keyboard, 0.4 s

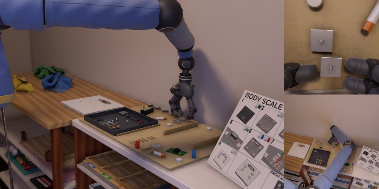R 204 558 1690, -2 100 3, -53 -3 84, 38, tips 0 -31 159, 15 30 160, -15 30 160. Base. Camera 588, 0 26 97, 100 -2 0

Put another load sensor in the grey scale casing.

> f8 s1
